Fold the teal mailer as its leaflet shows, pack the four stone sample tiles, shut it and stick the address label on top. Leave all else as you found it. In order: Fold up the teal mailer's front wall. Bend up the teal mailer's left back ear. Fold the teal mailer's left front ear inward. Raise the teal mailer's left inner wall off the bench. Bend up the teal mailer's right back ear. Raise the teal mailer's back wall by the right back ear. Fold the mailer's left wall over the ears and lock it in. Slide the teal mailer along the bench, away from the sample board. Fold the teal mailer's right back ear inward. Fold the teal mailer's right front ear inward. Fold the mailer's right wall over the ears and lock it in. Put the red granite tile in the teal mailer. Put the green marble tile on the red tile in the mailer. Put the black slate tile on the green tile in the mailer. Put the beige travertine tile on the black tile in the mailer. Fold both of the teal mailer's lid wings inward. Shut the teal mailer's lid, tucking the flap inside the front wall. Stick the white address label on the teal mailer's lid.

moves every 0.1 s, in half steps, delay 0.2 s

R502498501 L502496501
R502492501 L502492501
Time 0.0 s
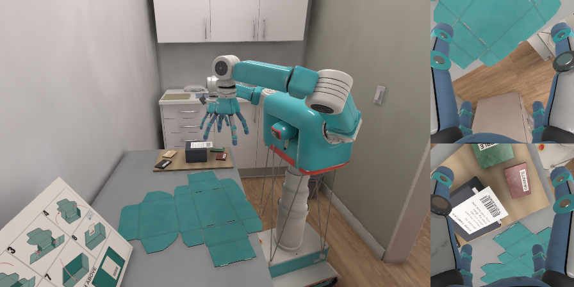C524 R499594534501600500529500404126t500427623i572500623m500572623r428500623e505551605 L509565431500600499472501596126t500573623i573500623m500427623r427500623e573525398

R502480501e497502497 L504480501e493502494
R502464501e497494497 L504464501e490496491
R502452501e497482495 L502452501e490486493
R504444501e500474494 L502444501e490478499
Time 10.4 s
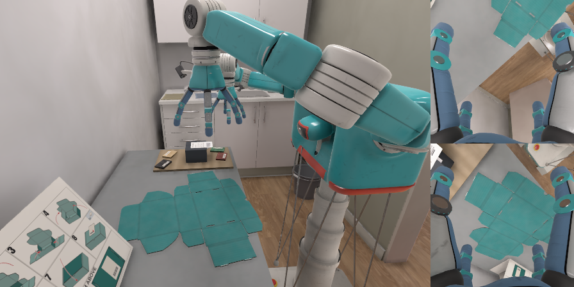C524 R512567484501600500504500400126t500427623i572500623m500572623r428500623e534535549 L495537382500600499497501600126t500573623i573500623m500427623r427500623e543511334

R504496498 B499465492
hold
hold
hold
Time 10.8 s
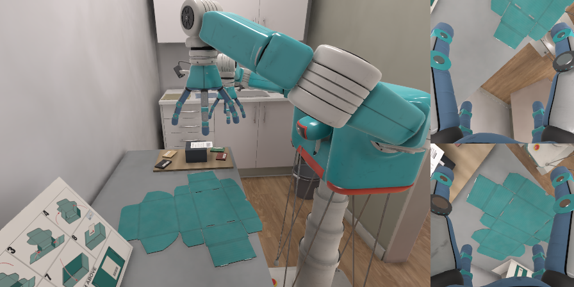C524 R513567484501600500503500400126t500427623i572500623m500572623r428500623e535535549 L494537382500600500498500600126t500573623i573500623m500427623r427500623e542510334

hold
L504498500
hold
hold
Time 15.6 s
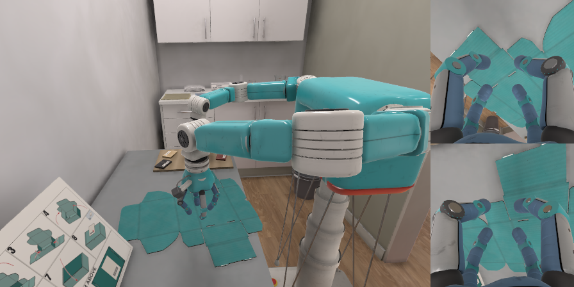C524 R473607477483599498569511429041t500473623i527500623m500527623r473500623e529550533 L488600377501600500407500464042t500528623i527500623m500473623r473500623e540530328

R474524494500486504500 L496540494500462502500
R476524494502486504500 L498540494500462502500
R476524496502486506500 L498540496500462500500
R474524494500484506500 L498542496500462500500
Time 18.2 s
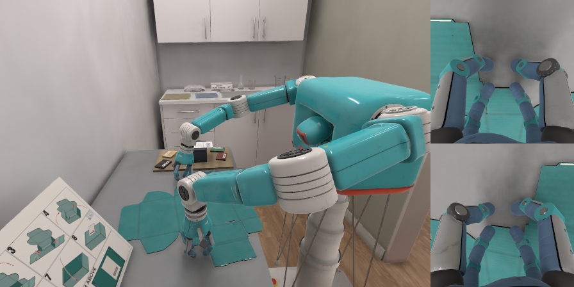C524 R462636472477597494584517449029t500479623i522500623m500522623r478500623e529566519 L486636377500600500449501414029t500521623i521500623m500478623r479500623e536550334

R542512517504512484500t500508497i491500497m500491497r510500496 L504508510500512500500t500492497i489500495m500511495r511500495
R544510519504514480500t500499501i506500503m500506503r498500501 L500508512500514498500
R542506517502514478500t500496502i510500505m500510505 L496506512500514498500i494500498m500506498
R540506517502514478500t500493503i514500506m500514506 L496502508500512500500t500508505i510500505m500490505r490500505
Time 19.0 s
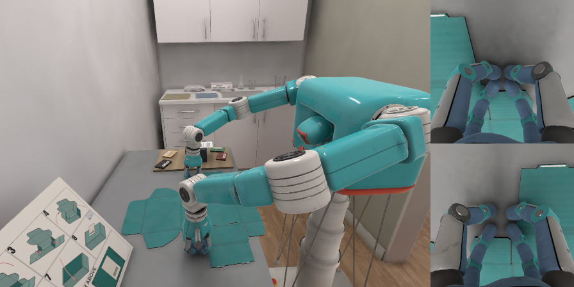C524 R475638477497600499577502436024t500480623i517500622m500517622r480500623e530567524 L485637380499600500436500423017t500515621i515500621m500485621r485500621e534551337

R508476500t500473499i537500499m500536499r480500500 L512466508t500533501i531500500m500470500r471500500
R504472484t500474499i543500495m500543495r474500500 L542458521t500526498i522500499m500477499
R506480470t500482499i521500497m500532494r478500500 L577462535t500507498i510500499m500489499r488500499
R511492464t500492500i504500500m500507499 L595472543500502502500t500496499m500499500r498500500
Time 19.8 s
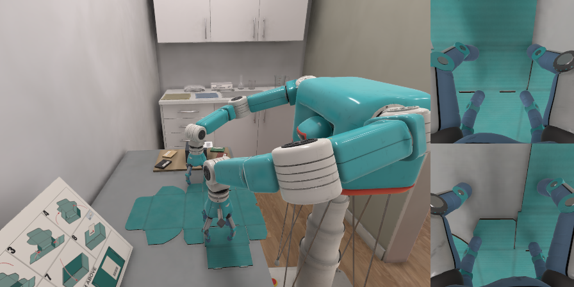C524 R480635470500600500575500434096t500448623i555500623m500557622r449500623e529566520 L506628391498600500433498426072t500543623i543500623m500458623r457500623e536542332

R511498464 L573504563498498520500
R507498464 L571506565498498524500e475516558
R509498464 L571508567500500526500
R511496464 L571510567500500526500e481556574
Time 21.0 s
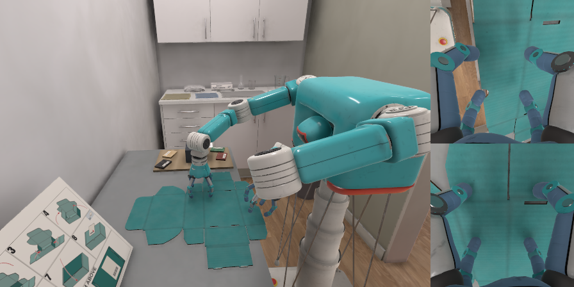C524 R485635447500600500575500434090t500448623i552500623m500552623r449500623e529566502 L536630418466594498438476425070t500542623i542500623m500458623r458500623e530557354

R504522492
R504528496 L502498500
R502532498r499500500
R502534498
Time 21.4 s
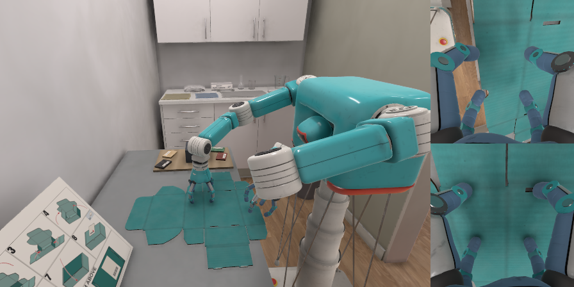C524 R485637443500600500575500434090t500448623i553500623m500552623r449500623e529567498 L536630418466594498438476425070t500542623i542500623m500458623r458500623e530557354

R504534500i497500501
Ri496500502r497500501
hold
Ri495500503m500498502r496500501
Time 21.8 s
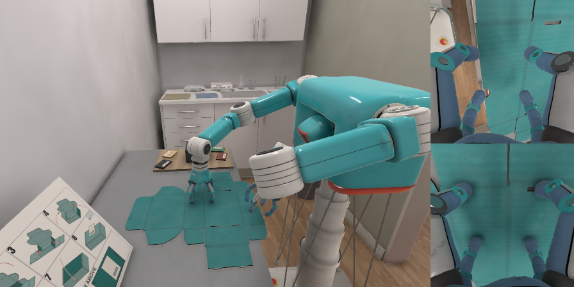C524 R485637443500600500575500434091t500448623i554500622m500553622r450500622e530568497 L537630418466594498438476425070t500542623i542500623m500458623r458500623e530557354

hold
Ri494500503m500497502r495500501 L496500500
L494502498
Ri493500502r494500501
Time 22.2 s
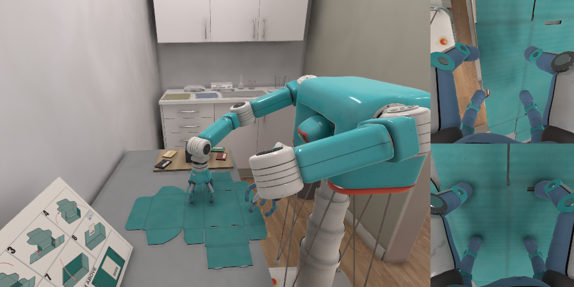C524 R485637443501600500575499434091t500448623i554500622m500553623r450500622e530568497 L537630418466594498438476425070t500542623i542500623m500458623r458500623e530557354

Ri493500502
Rr493500501 L496498500
Ri492500502
Rm500496501 L498504498
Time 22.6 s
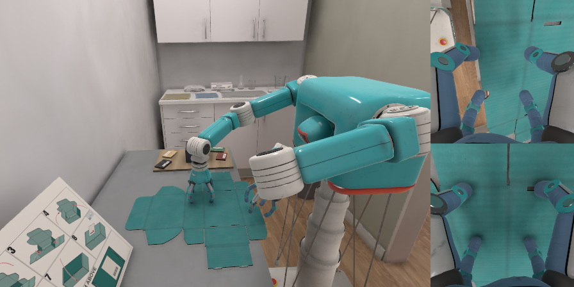C524 R485637443501600500575499434091t500448623i554500623m500553623r450500623e530568497 L536631418466594498438476425070t500542623i542500623m500458623r458500623e530558353

Ri491500502r492500501 L504520492500500502500e510532490
L506532488e516550480
Ri490500502r491500501 L502530488500500502500e518548484
L490522492e514534484
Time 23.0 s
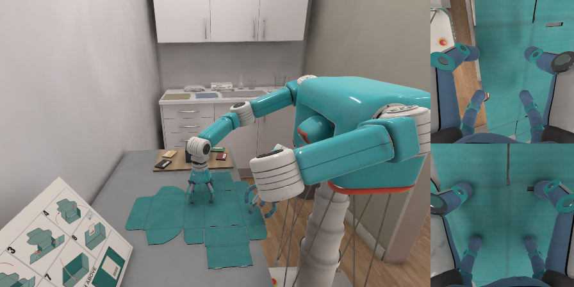C524 R485637443501600500575499434091t500448623i554500623m500553623r450500623e530567497 L537633417465594498438475425070t500542623i542500623m500458623r458500623e532563351

Rr490500501 L478510494e512522484
Ri489500502m500495501 L474496496500500502500
Rr489500500 L478476498500500508500
Ri488500502 L480460500500500510500i499500500
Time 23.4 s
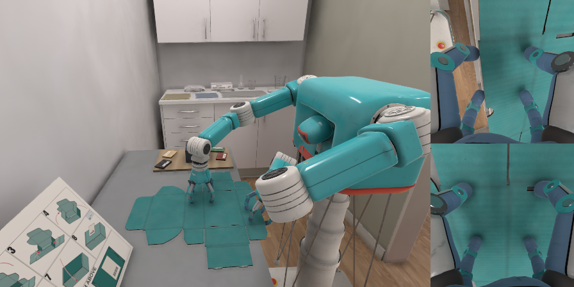C524 R485637443500600500575500434091t500448623i554500623m500553623r450500623e530567497 L535637415464593498438475425071t500542623i543500623m500458623r458500623e534568348

Rr489500500 L476452500500500504500
Rr489500500 L468452500500500496500i497500500m500503499
Ri488500501r488500500 L462456497500500486500i496500500m500504499
L454462497500498480500
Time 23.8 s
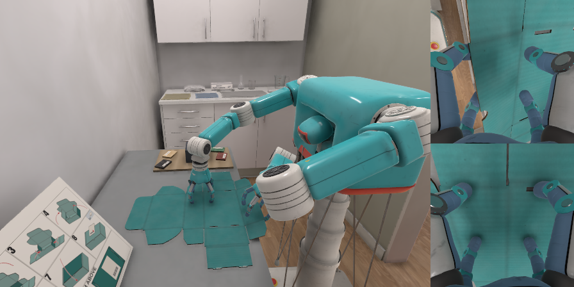C524 R485637443500600500575500433090t500448623i553500623m500552623r450500623e530567497 L532630415461592498439472426073t500542623i544500623m500456623r458500623e533563347

L446470497502498474500i495500500m500504500
Ri487500501r488500499 L440476497502500472500m500505500e498466484
Rr488500499 L438482495502500472500i495500500e498474492
L436490495502500476500m500505500e498486498
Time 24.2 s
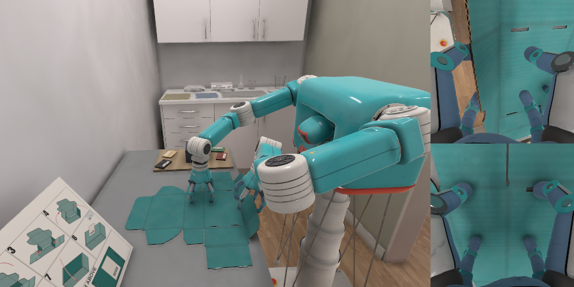C524 R485637443500600500575500433090t500448623i553500623m500551623r449500624e530567497 L524623414476597498435483426072t500542623i543500623m500456623r458500623e532555343

Ri487500501 L436500497504500478500i495500500m500506500e496494508
L438508497502500482500e496502514
Ri486500501m500497501r496500500 L442514497500498486500i495500500
Rr497500500 L452520497500498490500
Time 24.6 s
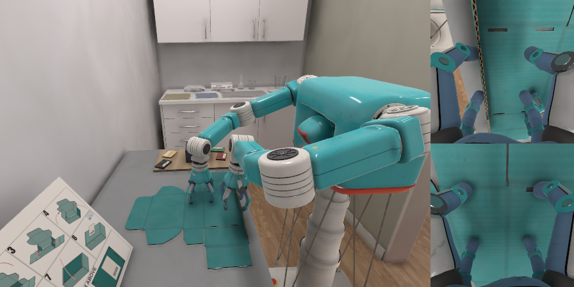C524 R485637443501600500575499434090t500448623i553500623m500551623r443500623e530567497 L512622414494600500433496426071t500542623i542500623m500458623r458500623e532554345

Rr498500500 L464522495
Rr499500500 L474520498
Ri485500501r501500500 L476520498i498500500
Rm500498501r502500500 L474522496500500502500
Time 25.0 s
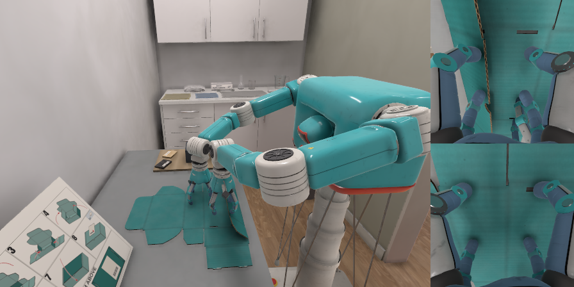C524 R485637443501600500575499434090t500448623i553500623m500551623r443500623e530567496 L505626413501600500434500425070t500542623i541500623m500458623r458500623e531556348

Rr504500501 L474526496m500505500
Rt500502500i490500501m500496501 L476526496
Rt500506500i489500500m500491500r511500501
Rt500500501i500500501m500501500r506500500 L478524496
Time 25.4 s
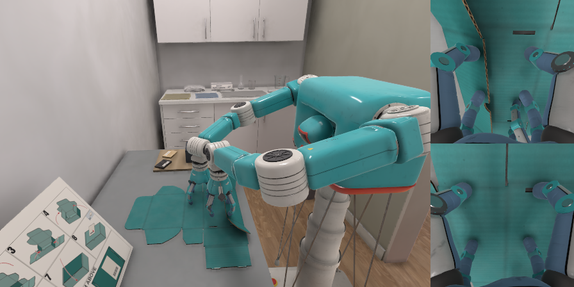C524 R485637443501600500575499434089t500448623i552500623m500551623r442500623e530567496 L503627414502600500433502426071t500542623i542500623m500457622r458500623e531557349

Rt500498501m500502501r507500501 Lm500506501
Rt500498500m500503501r507500500
Rt500497500r507500501 L476526496i495500501
Rm500504502r508500501 L472530494m500507501
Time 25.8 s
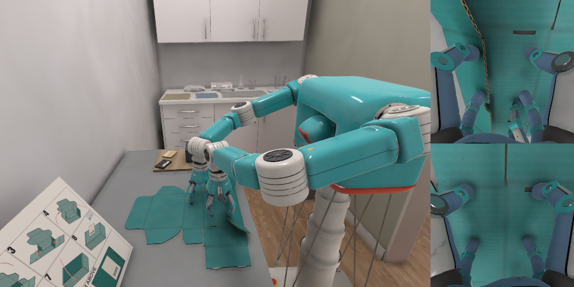C524 R486637443500600500575500434086t500450624i551500622m500550622r445500623e530568496 L503627414503600500432502426071t500542623i542500622m500457622r458500623e531558349

Rt500498500 L472534494
R492504500500500498500m500505502r507500501 L492502500500500500500i495500502m500507502
Rt500501500i501500502
Rt500501500
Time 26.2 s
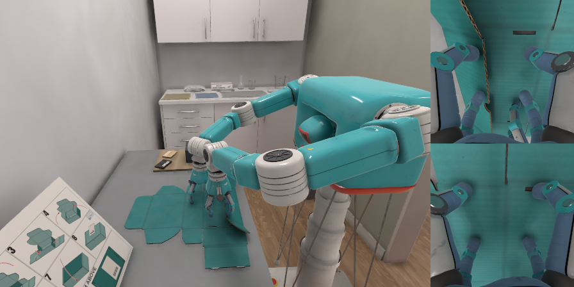C524 R486637443500600500575499434088t500448623i551500623m500549623r447500623e530567496 L503627414504600500432503427071t500542623i542500622m500457622r458500623e531558349

Ri499500500m500499500
Rm500498499 Li497500500
Rr500500501 L500506500
R502510502m500498499r499500500 L514490496498500506500
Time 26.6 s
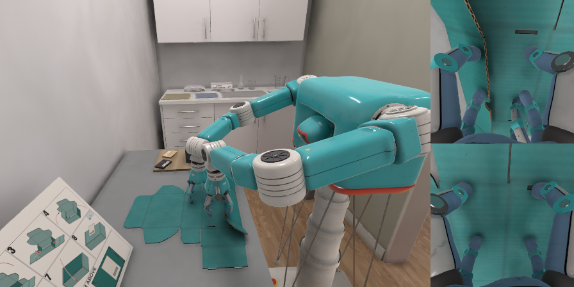C524 R485637443501600500575499434092t500448623i551500624m500554624r452500623e530567496 L502627414505600501432504427069t500542623i541500624m500459624r458500623e531557349

R502514502r498500500 L532476494498502510500i498500499m500505499
R502518502r497500500 L546474497i500500499m500504499
R502520504r496500500 L554480499i502500499m500502499
R502520504i499500500r495500501 L556482501i503500500
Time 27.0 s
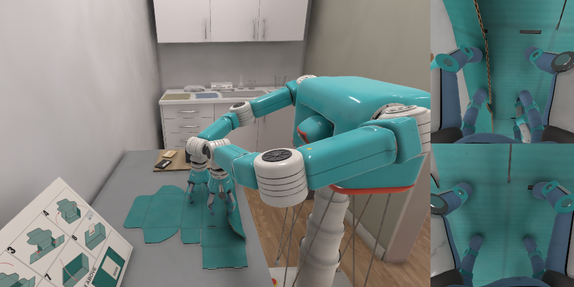C524 R484637442501600500575500434090t500448623i552500623m500552623r453500623e530567496 L506624413501600500431501428067t500542623i538500624m500461624r458500623e532555345

Rr494500501 L556482501500500500500t500496500i495500500m500502500r504500500
Rr493500501 L542476495t500488500i488500500m500501500r512500500
Ri499500501m500500501r492500501 L522472484t500488500i488500500r512500500
L490478468t500488500i487500500r512500500
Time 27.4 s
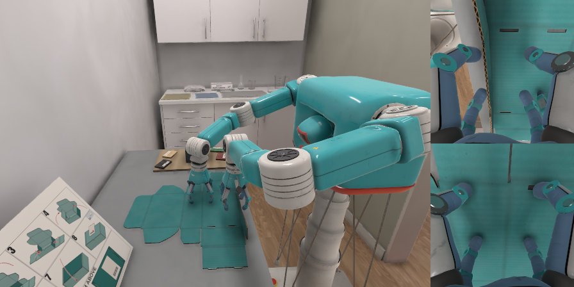C524 R484637442500600500575499434090t500448623i552500622m500552623r453500623e530567496 L518620413500600500431500428063t500540623i538500623m500463623r460500623e533553341

Rr491500501 L465488455t500489500i494500500r512500500
Rr490500501 L453494449t500495500i494500500r505500500
Ri498500502r489500501 L451496449t500496500i496500500r505500500
Rr488500501 L447500451502500500500t500497499i494500498m500507499r505500498
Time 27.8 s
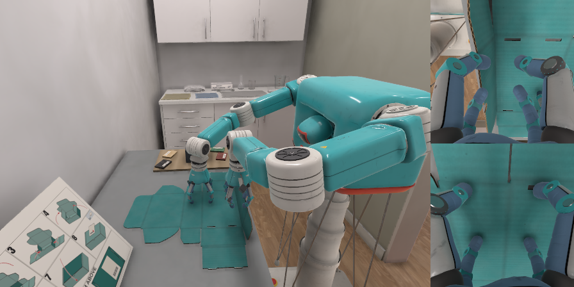C524 R484637443501600500575499434090t500448623i552500623m500552623r453500623e530567496 L515616405500600500431500427048t500525623i526500623m500463623r474500623e535550335

Ri498500501r487500500 L447506453504500500500t500489495i484500493m500519495r516500493
Rr486500500 L445514457508500500500t500499500i499500500m500507500r502500500
L441522463510500500500m500509501
Rr485500499 L438532467512500502500t500497499i496500499m500505499r504500499
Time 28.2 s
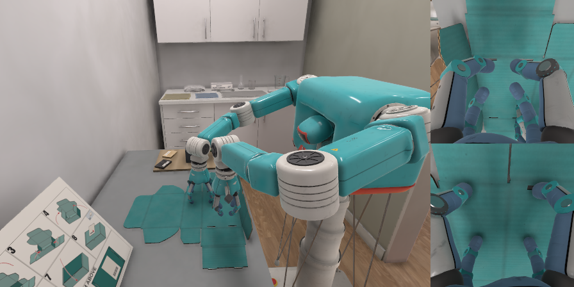C524 R484637443501600500575499434090t500448623i552500623m500552623r452500623e530567496 L504616395500600503431502428031t500517621i516500620m500473621r483500620e538550330

Rr485500499 L438540471514500502500t500502501i504500502m500501501r497500502
Rr485500499 L436544473516500500500i503500501m500502500
L436544473516500500500r495500502
Rr496500499 L446542477514500502500m500501501
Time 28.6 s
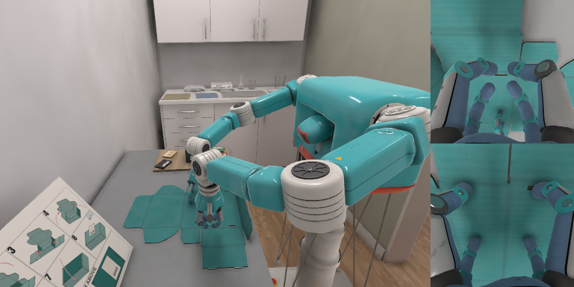C524 R484637443501600500575499434090t500448623i552500623m500552623r443500623e530567496 L491624388500599512431509428028t500518622i517500622m500477622r482500622e539556329

R502520502r506500500 L458536483512500502500
Rr510500500 L476530494
Rr510500501 L490524500502500500500
Rr508500501 L496520504
